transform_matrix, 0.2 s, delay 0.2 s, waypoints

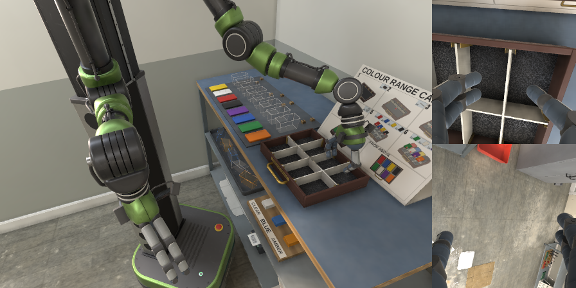R 295 -427 173, 46 -31 -83, 69 -47 56, 126, tips 0 -75 146, 12 74 147, -12 74 147. L 642 73 70, -9 11 -99, 60 -79 -14, 57, tips 0 38 145, 12 -36 147, -12 -36 146. Base. Camera 513 -628 643, -31 73 -60, 94 33 -9
right matrix: 0.562 0.689 0.459 0.295 0.827 -0.466 -0.314 -0.427 -0.003 0.556 -0.831 0.173; gripper: 0.126; thumb: 0.000 -0.075 0.146; index: 0.012 0.074 0.147; middle: -0.012 0.074 0.147
left matrix: 0.798 0.596 -0.086 0.642 0.602 -0.790 0.113 0.073 -0.001 -0.142 -0.990 0.070; gripper: 0.057; thumb: 0.000 0.038 0.145; index: 0.012 -0.036 0.147; middle: -0.012 -0.036 0.146
base: 0.000 0.000 0.000

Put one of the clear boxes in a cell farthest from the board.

right matrix: 0.562 0.689 0.459 0.294 0.827 -0.465 -0.314 -0.426 -0.003 0.556 -0.831 0.174
left matrix: 0.799 0.595 -0.088 0.565 0.601 -0.791 0.114 0.173 -0.002 -0.144 -0.990 0.100; index: 0.012 -0.037 0.147
